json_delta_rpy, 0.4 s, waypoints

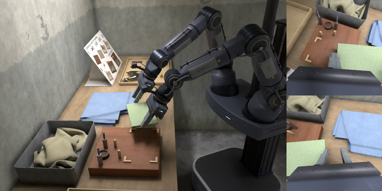R 630 -76 139, 54 -9 -84, -16 -99 1, 41. L 665 141 138, 54 -9 -84, -16 -99 0, 0. Base. Camera 921 923 731, -28 -83 -49, -94 34 -5

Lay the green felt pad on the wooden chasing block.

{"right": {"position": {"x": 0.3, "y": -1.0, "z": 0.1}, "rotation": {"roll": 0.5, "pitch": -0.1, "yaw": 0.2}, "grip": 0.38}, "left": {"position": {"x": -0.2, "y": -4.2, "z": 0.6}, "rotation": {"roll": 0.0, "pitch": 0.1, "yaw": -0.1}}, "base": {"forward": 0.1, "left": -0.6, "turn_left": 0.0}}
